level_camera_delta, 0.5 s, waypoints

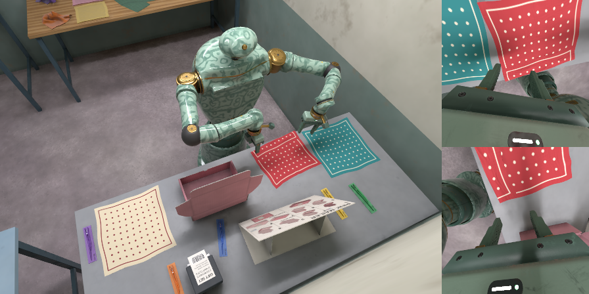R 179 1104 730, 10 99 -6, 41 -9 -91, 60. L 459 1096 821, -16 98 -10, -99 -16 -3, 60. Base. Camera 2039, 1 84 55, 100 -1 0

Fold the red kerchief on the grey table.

R504496490501500503500 L498500493500541493500 B500500500
